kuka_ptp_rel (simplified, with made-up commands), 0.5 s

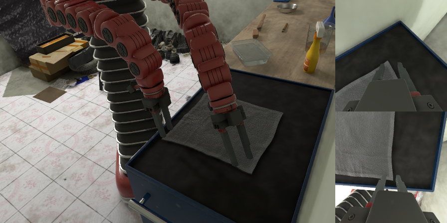R joints -1 30 -20 -1 1 -25 -8, 654 158 1007, 11 13 -99, 74 -67 0, 28. L joints 44 29 -22 -4 -16 -13 26, 818 344 1010, 54 18 -82, 31 -95 0, 37. Torso joints 819. Camera 1240 143 1533, -79 4 -61, 13 99 -10

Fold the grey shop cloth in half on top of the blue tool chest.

R: PTP_REL {A1 0.44, A2 0.08, A3 -0.31, A4 -0.04, A5 0.13, A6 -0.01, A7 0.18}
L: PTP_REL {A1 0.72, A2 0.24, A3 -0.60, A4 -0.27, A5 0.04, A6 0.14, A7 0.75}
